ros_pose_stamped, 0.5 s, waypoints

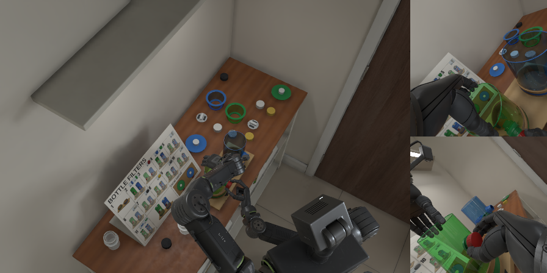R 494 30 115, 87 49 1, 49 -87 9, 26, tips 14 19 104, 21 58 105, 5 58 105, -8 36 47, -18 35 42. L 558 63 194, 0 0 -100, -97 -26 0, 81, tips 13 11 103, 18 -90 104, 3 -89 105, -11 -85 103, -23 -85 87. Base. Camera -113 482 1704, 46 -25 -85, -47 -88 0
right_pose: {position: {x: 0.4941, y: 0.0301, z: 0.1151}, orientation: {x: -0.673, y: -0.210, z: -0.694, w: 0.147}}
right_gripper: {position: 0.0261}
right_thumb: {thumb_x: 0.0136, thumb_y: 0.0192, thumb_z: 0.1044}
right_index: {index_x: 0.0210, index_y: 0.0576, index_z: 0.1049}
right_middle: {middle_x: 0.0055, middle_y: 0.0583, middle_z: 0.1048}
right_ring: {ring_x: -0.0081, ring_y: 0.0363, ring_z: 0.0467}
right_little: {little_x: -0.0184, little_y: 0.0351, little_z: 0.0424}
left_pose: {position: {x: 0.5579, y: 0.0633, z: 0.1939}, orientation: {x: -0.793, y: 0.610, z: -0.001, w: 0.001}}
left_gripper: {position: 0.0806}
left_thumb: {thumb_x: 0.0129, thumb_y: 0.0107, thumb_z: 0.1029}
left_index: {index_x: 0.0175, index_y: -0.0902, index_z: 0.1038}
left_middle: {middle_x: 0.0030, middle_y: -0.0892, middle_z: 0.1048}
left_ring: {ring_x: -0.0108, ring_y: -0.0852, ring_z: 0.1028}
left_little: {little_x: -0.0234, little_y: -0.0851, little_z: 0.0873}
base: {forward: 0.0000, left: 0.0000, turn_left: 0.000}

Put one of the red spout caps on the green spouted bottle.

right_pose: {position: {x: 0.4950, y: 0.0317, z: 0.1141}, orientation: {x: -0.613, y: -0.351, z: -0.708, w: -0.005}}
right_gripper: {position: 0.0397}
right_thumb: {thumb_x: 0.0129, thumb_y: 0.0121, thumb_z: 0.1044}
right_index: {index_x: 0.0202, index_y: 0.0663, index_z: 0.1050}
right_middle: {middle_x: 0.0055, middle_y: 0.0644, middle_z: 0.1048}
right_ring: {ring_x: -0.0081, ring_y: 0.0353, ring_z: 0.0477}
right_little: {little_x: -0.0174, little_y: 0.0331, little_z: 0.0444}
left_pose: {position: {x: 0.5575, y: 0.0625, z: 0.1929}, orientation: {x: -0.792, y: 0.610, z: -0.001, w: -0.001}}
left_gripper: {position: 0.0728}
left_thumb: {thumb_x: 0.0127, thumb_y: 0.0000, thumb_z: 0.1051}
left_index: {index_x: 0.0174, index_y: -0.0820, index_z: 0.1065}
left_middle: {middle_x: 0.0033, middle_y: -0.0877, middle_z: 0.1050}
left_ring: {ring_x: -0.0104, ring_y: -0.0833, ring_z: 0.1024}
left_little: {little_x: -0.0240, little_y: -0.0847, little_z: 0.0875}
base: {forward: -0.0001, left: 0.0002, turn_left: 0.000}
